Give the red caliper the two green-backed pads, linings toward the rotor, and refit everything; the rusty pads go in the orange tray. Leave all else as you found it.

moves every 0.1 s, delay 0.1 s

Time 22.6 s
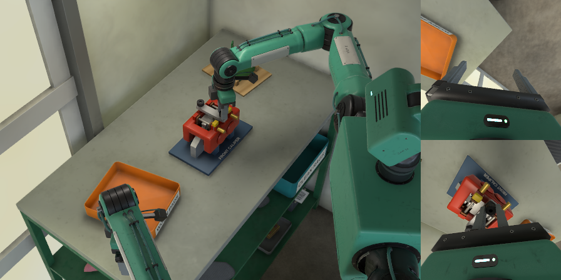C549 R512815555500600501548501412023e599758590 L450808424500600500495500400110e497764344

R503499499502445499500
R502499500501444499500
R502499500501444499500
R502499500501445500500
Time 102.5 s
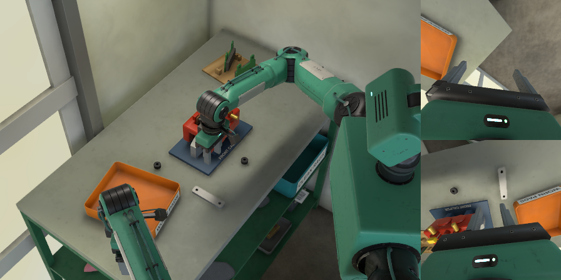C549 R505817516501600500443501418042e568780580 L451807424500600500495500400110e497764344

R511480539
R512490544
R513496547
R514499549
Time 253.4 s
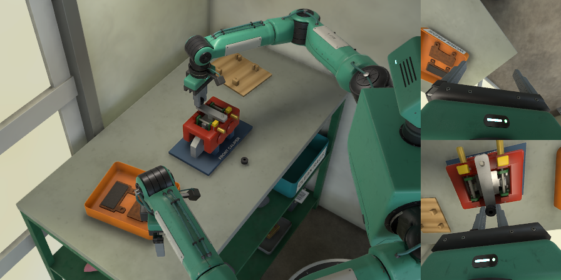C549 R494814569501600500443501418023e577766608 L470807437500600500504500400110e523764361

R502501499
R501502499
R501502499
hold
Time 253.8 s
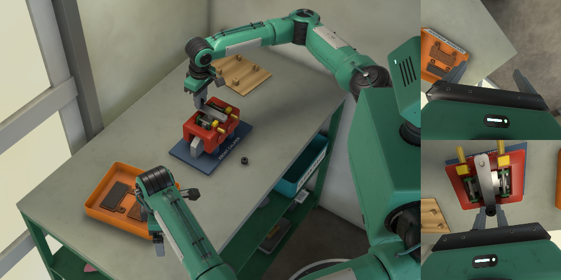C549 R494815569501600500443501418023e578766609 L470807437500600500504500400110e523764361

R501500499
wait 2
R501500499500520501500
R501500499500540501500
R501500499500547500500
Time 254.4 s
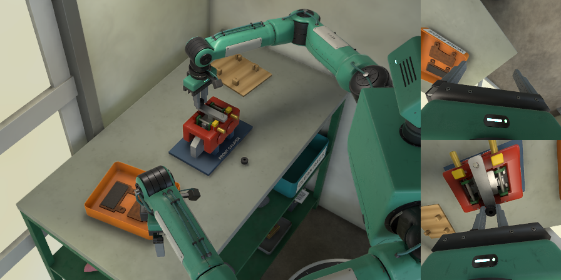C549 R494815569501600500422501438023e578767608 L470807437500600500504500400110e523764361

R501500499500548500500
R501500499500549501500
R501500499500549501500e498501499
R501500499500549501500
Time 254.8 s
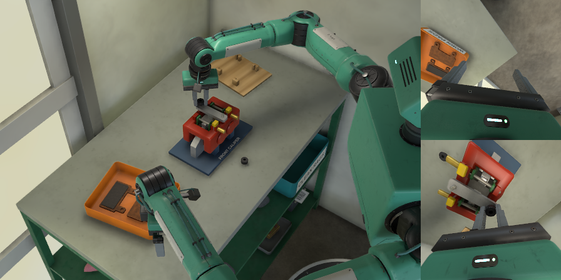C549 R494816569501600500400501505023e578767608 L470807437500600500504500400110e523764361

R501500499500549501500
R501500499500548500500
R501500499500545500500
R501500499500529501500
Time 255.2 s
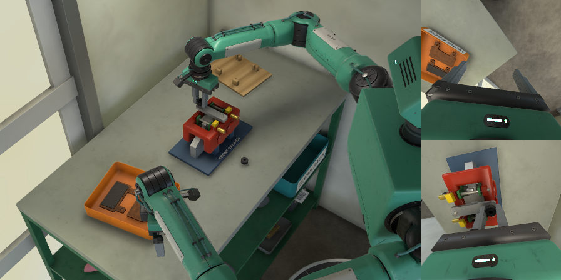C549 R494816569501600500427500569023e578768608 L470807437500600500504500400110e523764361

hold
hold
hold
R501500499500500500510
hold
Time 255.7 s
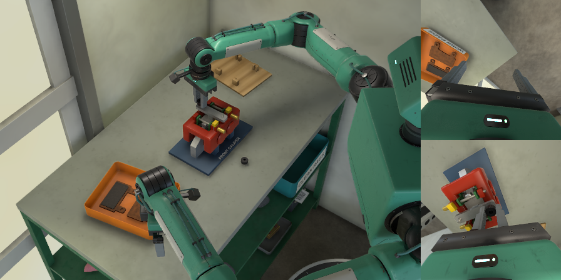C549 R494816569500600500434500575023e578769608 L470807437500600500504500400110e523764361

hold
R501499499
R501498499500488501500e498496500
R501498499500466500500
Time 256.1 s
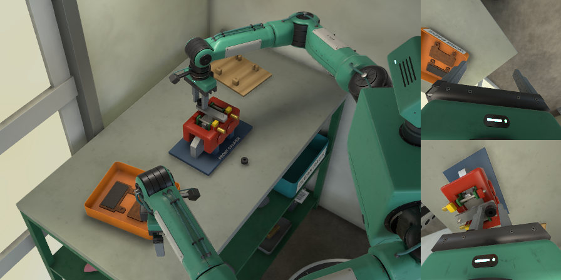C549 R494816569501600500434500575033e578769608 L470807437500600500504500400110e523764361

R502498499501450500500
R502499499500445500500
R501499499500445500500
R501499499500445500500
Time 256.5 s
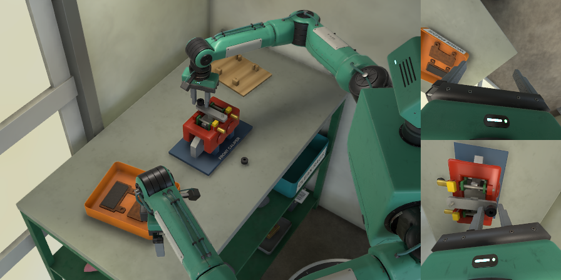C549 R494816569500600500400500509033e578767608 L470807437500600500504500400110e523764361

R501498499501445500500
R501498499501445500500
R501498499500444500500e497498499
R501499499500444499500
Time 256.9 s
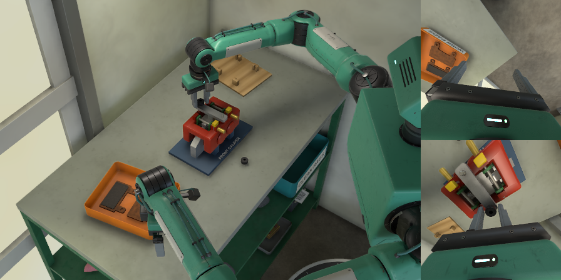C549 R494816569500600501420501440033e578767608 L470807437500600500504500400110e523764361

R501498499500445500500
R501498499500445500500
R501498499501445500500
R501498499501445500500
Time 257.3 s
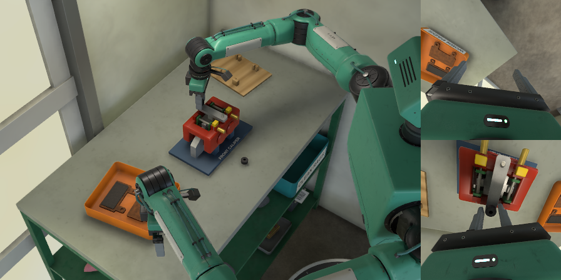C549 R494816569500600500491500400033e578767609 L470807437500600500504500400110e523764361

R501498499500445500500e498496500
R501498499500444500500
R501499499500444500500
R501499499501445500500
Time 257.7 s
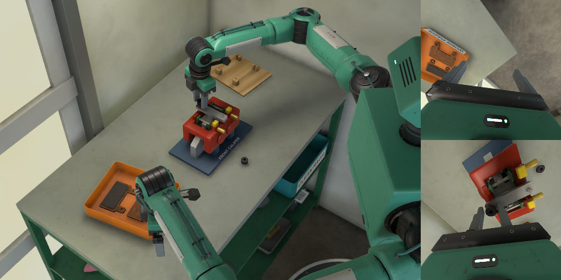C549 R494815569500600500575500434033e578765609 L470807437500600500504500400110e523764361

R501499499501445500500
R501498499500445500500
R501498499500445500500
R501499499500445500500
